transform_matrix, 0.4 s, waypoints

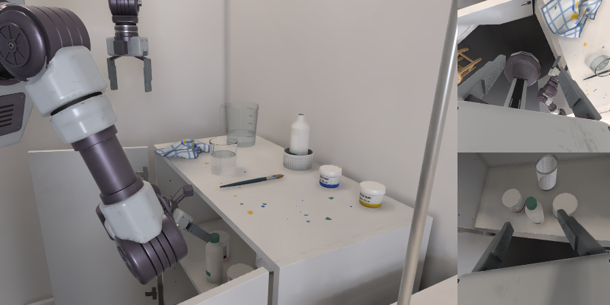R 462 -270 650, 64 -33 -69, -46 -89 -1, 86. L 556 -32 1031, 0 0 -100, 0 -100 0, 104. Camera -360 -640 1176, 90 30 -31, 32 -95 0
right matrix: 0.611 -0.463 0.643 0.462 -0.327 -0.886 -0.328 -0.270 0.721 -0.010 -0.692 0.650; gripper: 0.086
left matrix: 1.000 0.000 -0.002 0.556 0.000 -1.000 0.001 -0.032 -0.002 -0.001 -1.000 1.031; gripper: 0.104

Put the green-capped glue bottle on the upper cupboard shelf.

right matrix: 0.555 -0.603 0.573 0.423 -0.414 -0.798 -0.439 -0.252 0.721 0.006 -0.692 0.687
left matrix: 1.000 -0.001 0.000 0.556 -0.001 -1.000 0.000 -0.032 0.000 0.000 -1.000 1.032
